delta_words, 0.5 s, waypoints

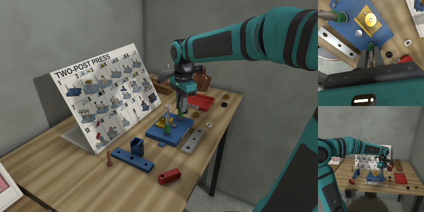R 91 451 753, 0 100 -1, -50 0 86, 19. Camera 530, 1 51 86, 100 -1 0

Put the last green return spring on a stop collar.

R down 11 near 1 tipaway 0 close 19
